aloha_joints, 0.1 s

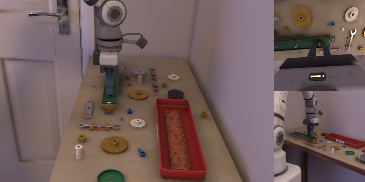R joints -8 20 116 0 43 22, 513 61 50, 0 0 -100, -25 -97 0, 22. Torso joints 435. Base. Camera 367 -687 444, 26 85 -47, 96 -27 5
[-0.135, 0.356, 2.029, -0.001, 0.753, 0.387, 0.20, 0.435, 0.000, 0.000, 0.000]

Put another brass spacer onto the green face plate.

[-0.156, 0.339, 1.979, -0.001, 0.822, 0.408, 0.20, 0.435, 0.000, 0.000, 0.000]
